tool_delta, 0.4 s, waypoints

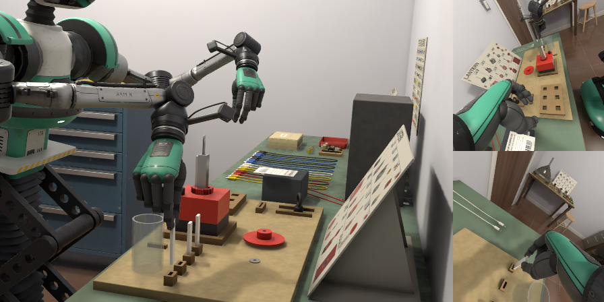R -79 304 941, 11 99 -2, -22 0 -97, 1, tips 15 35 124, 16 59 125, 6 44 68, -10 40 60, -21 40 55. L 36 202 1535, -17 99 -5, -23 1 97, 32, tips 15 -23 124, 23 -70 126, 6 -71 126, -10 -40 66, -22 -40 60. Base. Camera 438, 1 19 98, 100 -4 0

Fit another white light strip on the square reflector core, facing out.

R507459463507500448499t501511497i501489497m500500496r500501497l500501497 L500500500500500500501t500501500r500500499l500500500 B500500500
